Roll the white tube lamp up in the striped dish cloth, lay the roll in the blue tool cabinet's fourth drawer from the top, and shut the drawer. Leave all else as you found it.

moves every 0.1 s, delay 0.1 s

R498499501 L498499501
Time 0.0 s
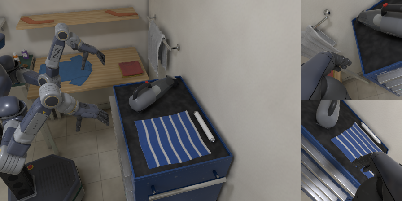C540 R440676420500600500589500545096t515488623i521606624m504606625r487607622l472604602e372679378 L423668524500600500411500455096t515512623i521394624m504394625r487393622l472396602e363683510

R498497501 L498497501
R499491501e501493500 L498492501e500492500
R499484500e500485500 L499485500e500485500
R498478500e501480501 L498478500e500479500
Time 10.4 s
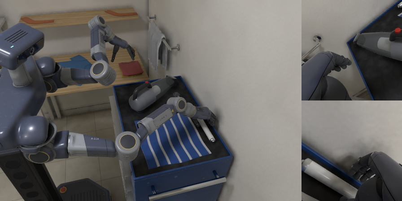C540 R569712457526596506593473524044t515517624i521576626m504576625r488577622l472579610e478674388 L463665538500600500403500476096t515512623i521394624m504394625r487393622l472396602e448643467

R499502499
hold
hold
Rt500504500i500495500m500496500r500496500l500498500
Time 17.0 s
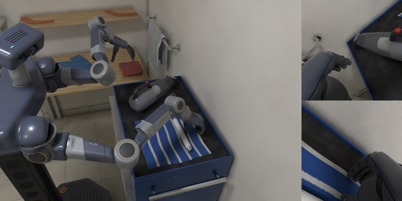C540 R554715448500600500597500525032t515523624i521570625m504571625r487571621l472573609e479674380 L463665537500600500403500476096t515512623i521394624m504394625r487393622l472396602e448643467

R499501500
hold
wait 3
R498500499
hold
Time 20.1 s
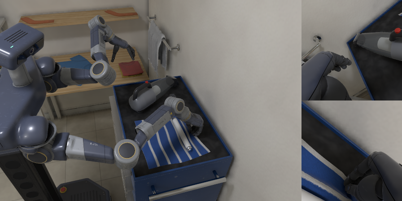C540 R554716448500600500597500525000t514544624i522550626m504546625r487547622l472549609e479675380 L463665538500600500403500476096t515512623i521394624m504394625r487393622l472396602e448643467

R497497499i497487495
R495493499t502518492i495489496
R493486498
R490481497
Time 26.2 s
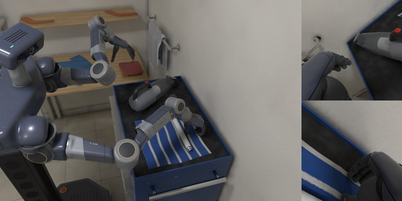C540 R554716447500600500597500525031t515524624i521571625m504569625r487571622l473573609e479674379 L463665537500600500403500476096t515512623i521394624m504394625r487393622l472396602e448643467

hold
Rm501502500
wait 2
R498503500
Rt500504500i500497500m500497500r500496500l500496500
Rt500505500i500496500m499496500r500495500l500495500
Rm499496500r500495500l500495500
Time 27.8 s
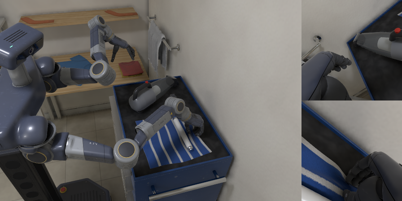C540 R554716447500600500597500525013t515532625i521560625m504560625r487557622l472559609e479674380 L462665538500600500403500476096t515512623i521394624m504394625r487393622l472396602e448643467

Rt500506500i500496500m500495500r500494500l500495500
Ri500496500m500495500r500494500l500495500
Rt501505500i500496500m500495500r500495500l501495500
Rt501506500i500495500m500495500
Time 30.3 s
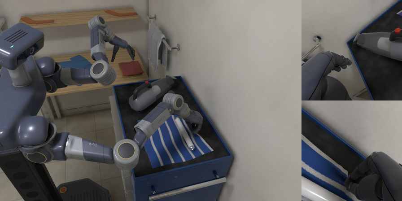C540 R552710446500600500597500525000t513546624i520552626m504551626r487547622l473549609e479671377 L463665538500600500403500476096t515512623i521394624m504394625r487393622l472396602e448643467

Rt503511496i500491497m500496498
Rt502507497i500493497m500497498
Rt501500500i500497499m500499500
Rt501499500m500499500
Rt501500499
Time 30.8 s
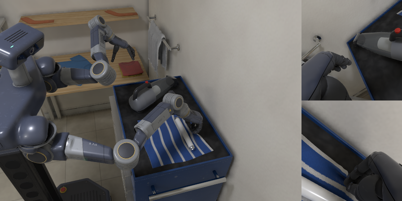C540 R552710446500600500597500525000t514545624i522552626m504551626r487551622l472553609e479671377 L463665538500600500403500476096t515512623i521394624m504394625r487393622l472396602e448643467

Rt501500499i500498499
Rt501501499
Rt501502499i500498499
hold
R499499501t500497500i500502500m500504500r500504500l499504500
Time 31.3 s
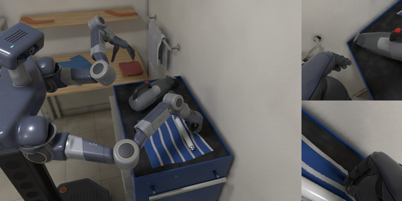C540 R552710446500600500597500525000t514544623i522552626m504551626r487551622l472553609e479671377 L463665538500600500403500476096t515512623i521394624m504394625r487393622l472396602e448643467

R500499501t500487501i501511501m499512501r500508500l499511500
R501500502t500480501i501517501m499515500r500517500l500517500
R502500502t501483500i500517500m500512499
R502500502t501490500i499509499m501509499l501509500
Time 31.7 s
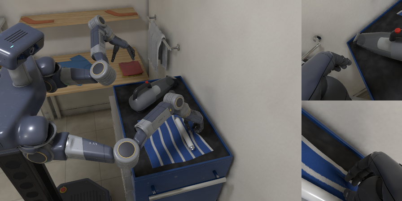C540 R553710447500600500597500525019t514530624i523565626m503563626r487563622l472566610e479671378 L463665538500600500403500476096t515512623i521394624m504394625r487393622l472396602e448643467

R502499503r500504500
R502500503i499500500
R503500503
R503500502t500501501i499499500
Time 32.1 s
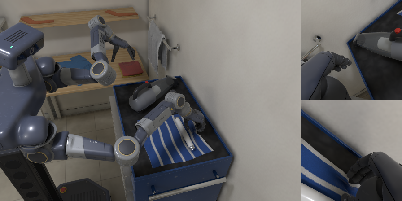C540 R554711448500600500597500525032t515523624i522570626m504570625r487570622l472572609e479671381 L463665538500600500403500476096t515512623i521394624m504394625r487393622l472396602e448643467

R502500503
R502503503
R501506502
R500508500e499501501
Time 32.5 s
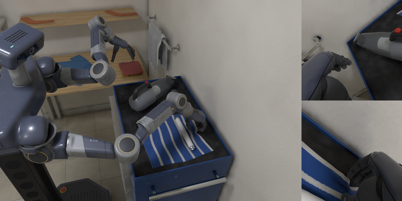C540 R556712450500600500597500525031t515524625i521569626m504570625r487570622l472572609e479671383 L463665538500600500403500476096t515512623i521394624m504394625r487393622l472396602e448643467

R498509499t500497500i500503500m500502500r500503500l500503500
R498506499t500494500i500506500m500506500r500506500l500506500
R497503499m500505500
R496501499
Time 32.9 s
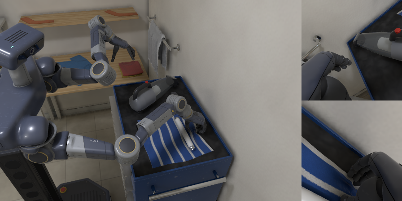C540 R556715450500600500597500525038t515520625i521574626m504574625r487574622l472576610e479672383 L463665538500600500403500476096t515512623i521394624m504394625r487393622l472396602e448643467

R496501498
R497502499
R497503500
R497503500
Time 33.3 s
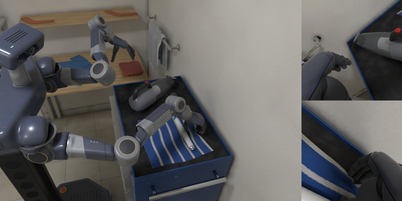C540 R555716449500600500597500525042t515518625i521575626m504575625r487576622l472578610e479673382 L463665538500600500403500476096t515512623i521394624m504394625r487393622l472396602e448643467

R498503499
Rt501499500
hold
R499503500
Rt501498500
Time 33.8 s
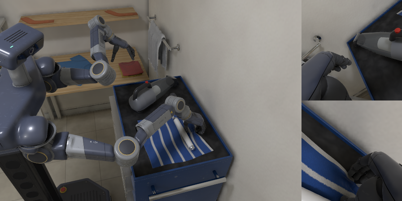C540 R555716449500600500597500525041t514519624i521575625m504575625r487576622l472578610e479673382 L462665538500600500403500476096t515512623i521394624m504394625r487393622l472396602e448643467

Rt501500500i500499500r500497500l500498500
Rt501506499i500497499m500498499r500494500l500494500
Rt501513498i500494499m500497499
Rt502518496i500491498m500495499
Rt502517496i500491498m500495499r500498500l500498500
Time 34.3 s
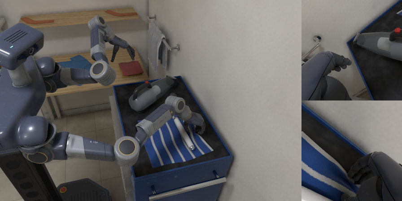C540 R555716450500600500597500525031t515526623i521571625m504573624r487570622l472572610e479673382 L463665538500600500403500476096t515512623i521394624m504394625r487393622l472396602e448643467

Rt501512497i500492499m500495499r500497500l500497500
R498502499t500503500i500497500m500497500r500497500l500497500
Rt499497502i500500501m500498501r500496500l500496500
Rt499493503i500501501r500496500l500496500
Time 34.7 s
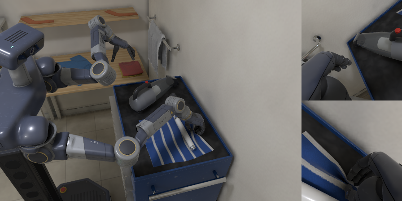C540 R555717450501600500597499525012t516539620i521564623m504568624r487567622l472569610e479673382 L463665538500600500403500476096t515512623i521394624m504394625r487393622l472396602e448643467

hold
Rt500495502i500501501r501500500l500500499
Rt500494502i500502501r500502500l500502500
Rt499492502i500503501m500500501r500504500l500504500
Rt499494502i500501501m500498501r500501500l500501500
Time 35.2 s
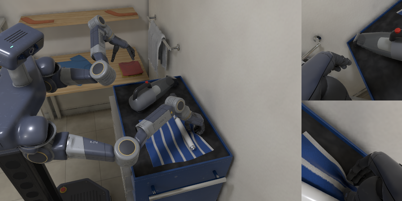C540 R555716450501600500597499525017t516534623i521565625m504567625r488565622l472567609e479673382 L462665538500600500403500476096t515512623i521394624m504394625r487393622l472396602e448643467

Rt500500501m500500501r500497500l500497500
Rt501507498i500496499m500499499r500495500l500495500
Rt501509498i500495499m500498499
Rr500497500l500497500
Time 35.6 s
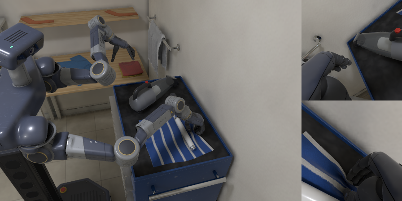C540 R555716450501600500597499525015t516536623i521564625m504566625r487563622l472565609e479673382 L462665538500600500403500476096t515512623i521394624m504394625r487393622l472396602e448643467

Rt500509497i500493498m500496499
Rt500509497i500493498
Rt500505499i500495499r500499500
Rt500503499m500498500l500499500
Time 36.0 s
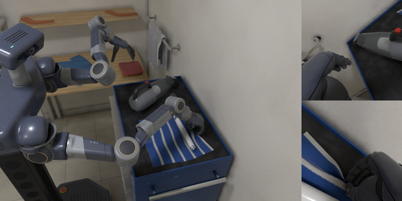C540 R555717450501600500597499525002t516544620i521559623m504563624r487561622l472563609e479673382 L463665538500600500403500476096t515512623i521394624m504394625r487393622l472396602e448643467

Rt501506498i500495499m500497500r500498500l500498500
Rt501508497i500494498
Rt501508497i499493498m500497499
Rt501509496i499492498m500497499r500499500l501499500
Rm500497499r500499500
Rl500499500
Rt501509496i500492497m500498500r500499500l500499500
R498503499t501510496r500499500l500499500
Ri500491497m500498500l500499500
Rr500499500
Rl500499500
Rr500499500
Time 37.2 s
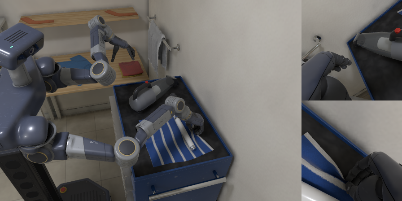C540 R555717449501600500597499525000t516546621i521559624m504558624r487556622l472558609e479673382 L463665538500600500403500476096t515512623i521394624m504394625r487393622l472396602e448643467

Rt501509497
R498502499t500507497i499492498
Rt500506498i499493498
R498500499t500505498r500499500l500499500
R498498499i500493498m500499500
R498495499t500505498
R497492499t500504498
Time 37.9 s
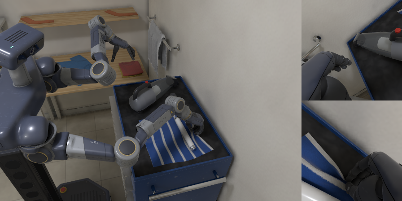C540 R555716449500600500597500525000t516546621i521559625m504558624r488555622l472557609e479673382 L463665538500600500403500476096t515512623i521394624m504394625r487393622l472396602e448643467

R496490499
R495489498
R496491498t500505499
R497494498
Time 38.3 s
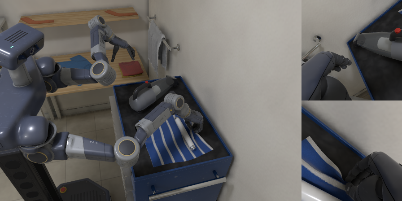C540 R553713449500600500597500525000t516545621i521558625m504557624r488555622l472557609e479672381 L463665538500600500403500476096t515512623i521394624m504394625r487393622l472396602e448643467

R498496499i500495498
Ri499494498r500499500l500499500
hold
Rm500499500
Ri500493498
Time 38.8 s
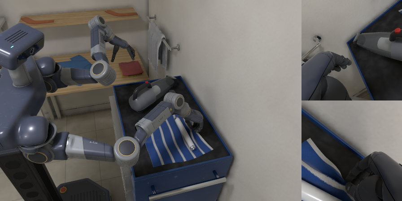C540 R553711449500600500597500525000t516546622i521559625m504557624r488555622l472556609e479671380 L463665538500600500403500476096t515512623i521394624m504394625r487393622l472396602e448643467

R497499499
R496497499
R492494498r500499500l500499500
R487490496
R482490494e499495485
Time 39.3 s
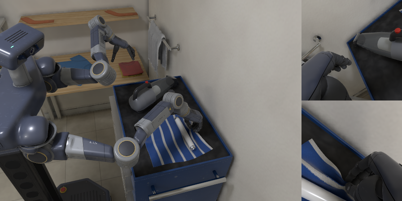C540 R551710448500600500597500525000t516545622i521558625m504557624r488554622l472556609e479671379 L463665538500600500403500476096t515512623i521394624m504394625r487393622l472396602e448643467

R478491493e499496484
R475493493
R474496493
R474499493
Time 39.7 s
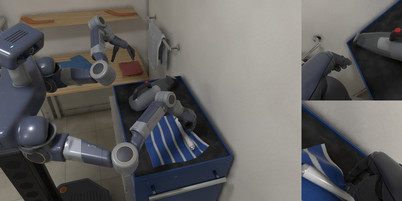C540 R542706446501600500597499525000t516545622i521558625m504557624r488553622l472555609e478670371 L463665537500600500403500476096t515512623i521394624m504394625r487393622l472396602e448643467

R475502494
R477504494
R479506494e497504489
R481508495e497504490
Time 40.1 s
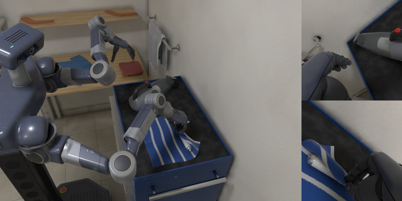C540 R532707443501600500597499525000t516545622i521558625m504557624r488553622l472555609e477673364 L463665537500600500403500476096t515512623i521394624m504394625r487393622l472396602e448643467

R483510496e497506492
R485510496
R487509497
R490508498
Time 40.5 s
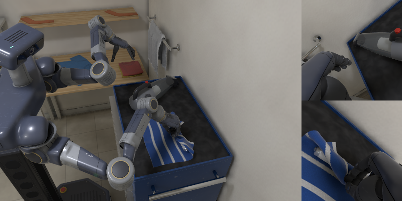C540 R525711441500600500597500525000t516545622i521558625m504557624r488553622l472555609e475675360 L463665537500600500403500476096t515512623i521394624m504394625r487393622l472396602e448643467

R493506499
R496503499t500503499i500494498r500501500l500501500
Rt500496501i500498499m500502501r500505500l500505500
Rt499488502i500503500m500505501r500508500l499509500
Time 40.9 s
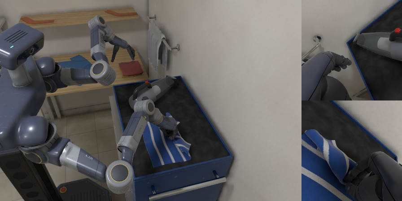C540 R522714440500600500597500525000t516545622i521558625m504557624r488553622l472555609e474677359 L463665537500600500403500476096t515512623i521394624m504394625r487393622l472396602e448643467

Rt499486502i500505500m500506501r500508500l500507500
Rt500489502r500506500l500506500
Rl501503500
Rt500498500
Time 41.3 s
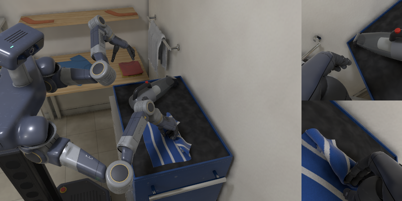C540 R522714440500600500597500525015t515532624i521562625m504562625r488562622l472564609e474677359 L463665537500600500403500476096t515512623i521394624m504394625r487393622l472396602e448643467

hold
R499498500t500494499i500506500m500506500r500506500l500506500
R499494500t500494500
R499487500r500505500
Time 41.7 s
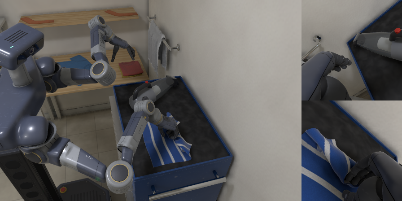C540 R522714440500600500597500525020t515529624i521564625m504564625r488565622l473567609e474677359 L463665537500600500403500476096t515512623i521394624m504394625r487393622l472396602e448643467

R499481500500500499500
R501479501501500497500m500501500
R504481501502500493500e500491496
R507486500503500490500
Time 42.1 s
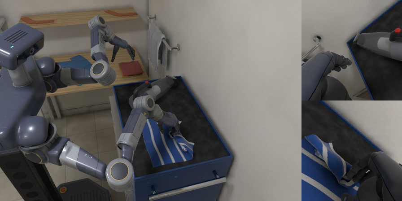C540 R522707440502600500597498525029t515525624i521569625m504569625r487570622l472571609e475674359 L463665537500600500403500476096t515512623i521394624m504394625r487393622l472396602e448643467

R510491501504500487500
R512494501504500484500
R512495501504500483500
R511495501504500485500
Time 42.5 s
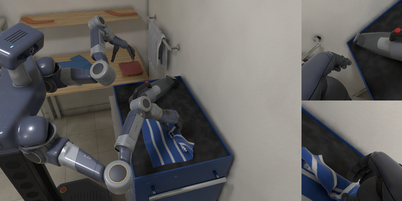C540 R528702441522597505594478524030t515524624i521569625m504569625r487570622l472571609e474674356 L463665537500600500403500476096t515512623i521394624m504394625r487393622l472396602e448643467

R510495501504500486500
R508497502503500488500e497507495
R505498501502500492500
R503498500502500495500
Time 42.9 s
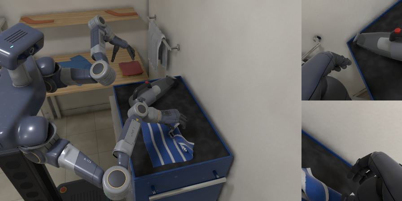C540 R533700442542590511587457523030t515524624i521569625m504570625r487570622l472571609e472678354 L463665537500600500403500476096t515512623i521394624m504394625r487393622l472396602e448643467

hold
hold
hold
Rt505502500i500505501m500501500
Rt528513498i501524500m500514504r500505501l500501500
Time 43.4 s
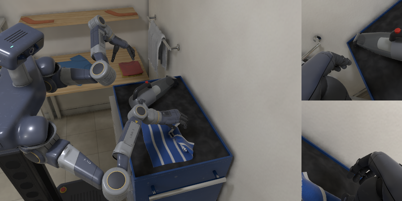C540 R535700442546588512585453522030t515524624i521569625m504569625r487570622l472571609e472679353 L463665537500600500403500476096t515512623i521394624m504394625r487393622l472396602e448643467

Rt547534486i503547492m500541502r499520503l497509500
Rt546552469i504560478m500560492r497548495l492527494
Rt520560457i504545476m501565475r496559482l489542483
Rt495548463i502525481r496551474l492536481
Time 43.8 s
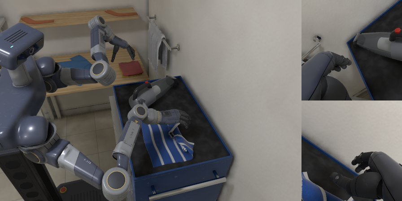C540 R535700442546588512585453522043t563555612i524616618m504610628r486593624l469583609e472679353 L463665537500600500403500476096t515512623i521394624m504394625r487393622l472396602e448643467

Rt487527478i501510490
Rt489511492i501506494m500506493r499511490l499508493
Rt493504499r500503496l499505494
R500502501
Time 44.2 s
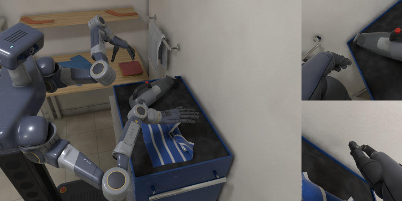C540 R535700442546588512585453522030t559602575i527642598m505652604r482644599l461619590e472679353 L463665537500600500403500476096t515512623i521394624m504394625r487393622l472396602e448643467

R502507501m500503497
R505515502t500501499
R508523503t502500499
R510528504t501500499e499512506
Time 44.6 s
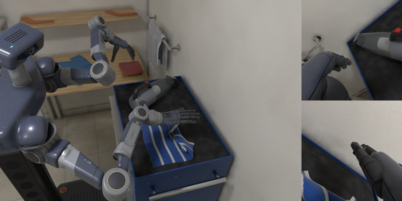C540 R536703442546588512585453522030t556604575i527644597m504654602r482645597l460622585e471681354 L463665537500600500403500476096t515512623i521394624m504394625r487393622l472396602e448643467

R511529504e499511506
R510529504
R510529504t499500500
R509527503m500499500
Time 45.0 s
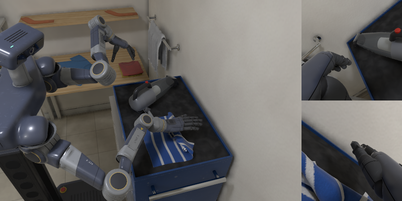C540 R541715444546588512585453522030t556604574i527644597m504654601r482645597l460622585e471687356 L463665537500600500403500476096t515512623i521394624m504394625r487393622l472396602e448643467

R507524502
R503519501m500499500e499507505
R499513500
R492506497
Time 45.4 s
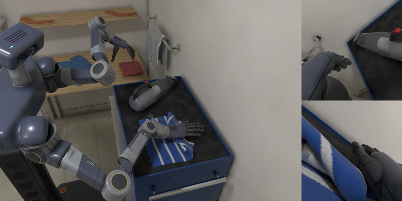C540 R545727445546588512585453522030t555604574i527644597m504653602r482645597l460622585e470692359 L463665537500600500403500476096t515512623i521394624m504394625r487393622l472396602e448643467

R482507494499500500500t499500500
R474507492t499500501
R469507490e489510485
R466508489t500500501e488509484
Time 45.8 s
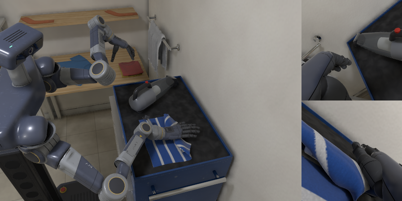C540 R538727443545588513585453522029t554604574i527644597m504653602r482645597l460622585e467695356 L462665537500600500403500476096t515512623i521394624m504394625r487393622l472396602e448643467

R466507488t502499501e487510485
R465506488t502499501e487510486
R465507488e487510487
R465507488e487509488
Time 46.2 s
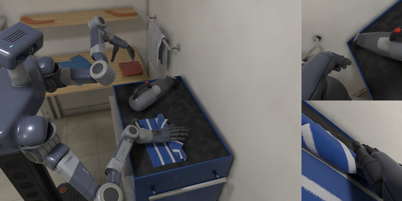C540 R523728439546588513585452521028t555605572i527644597m504653602r482645597l460622585e462698349 L462665538500600500403500476096t515512623i521394624m504394625r487393622l472396602e448643467

R465507489t502497503e487508489
R465506489t502497504e488507490
R465505489t501497504e488507490
R469504490t501497506e490505492
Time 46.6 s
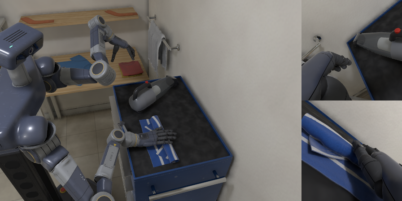C540 R508728434547587513585451521028t556605571i527644597m504653602r482645597l460623585e456702343 L463665537500600500403500476096t515512623i521394624m504394625r487393622l472396602e448643467

R476503492t500497505e493502494
R484498495t499500501
R494492498t499502498i499497503l499497504
R506486501l499497504
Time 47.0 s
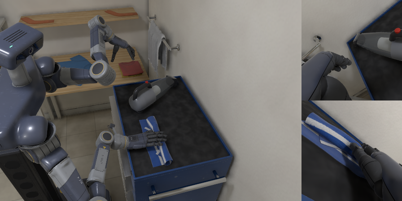C540 R498728431547587512585452522032t556602577i527646595m504653602r482645597l460624583e452703340 L463665537500600500403500476096t515512623i521394624m504394625r487393622l472396602e448643467

R517482505l500499502
R527485509500499500500l500501500e515488507
R538490512500498500500e517485509
R541496513500498500500l500501498e515488510
